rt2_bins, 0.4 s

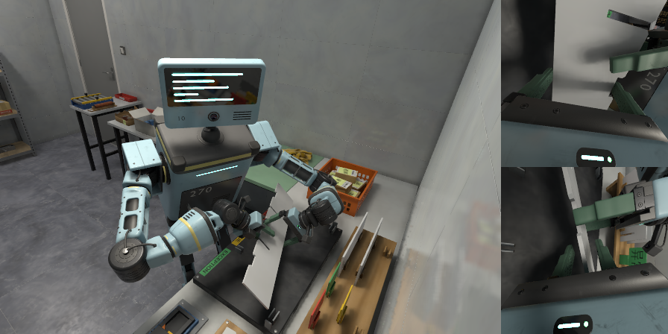R 381 92 182, 16 71 -68, 53 52 67, 40. L 369 148 162, -54 -52 -66, -47 -45 75, 108. Base. Camera 992 -377 885, -74 47 -48, 51 86 4

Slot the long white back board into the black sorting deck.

0 128 131 126 128 128 128 254 128 128 128 128 128 128 29 128 128 128
